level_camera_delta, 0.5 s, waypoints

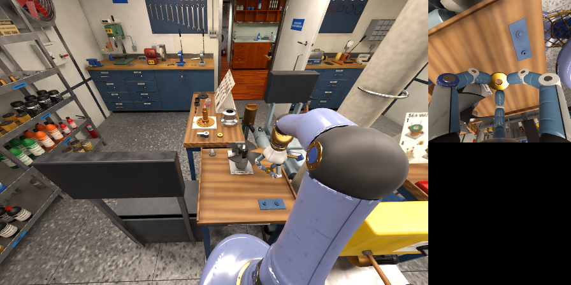R 248 534 420, 0 100 -1, -76 0 -65, 30, tips 0 -25 133, 20 11 133, -19 11 133. Base. Camera 682, 0 66 76, 100 0 0

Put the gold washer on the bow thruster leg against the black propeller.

R434461609500467501486t500506497i491496495m508494495 B500500500
